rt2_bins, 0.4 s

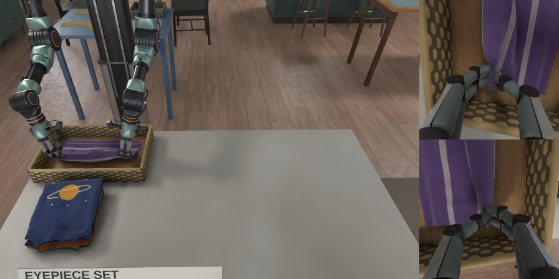R 492 -132 53, 16 26 -95, 99 1 17, 0, tips 0 -8 145, 12 4 147, -12 8 146. L 489 132 52, 16 -26 -95, -99 -1 -17, 2, tips 0 13 145, 12 -5 147, -12 -7 148. Base. Camera 1349 452 872, -75 1 -66, 1 100 0

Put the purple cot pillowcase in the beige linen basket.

0 131 128 126 128 128 128 255 128 128 128 128 128 128 128 128 128 131 128 126 128 128 128 255 128 128 128 128 128 128 128 128 128 128 128 128
